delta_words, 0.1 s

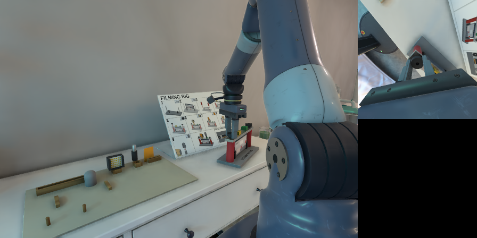R 201 222 742, 0 100 0, -34 0 94, 29. Base. Camera 1263, 0 21 98, 100 1 0

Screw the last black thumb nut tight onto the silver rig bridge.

R right 0 cw 27 close 5
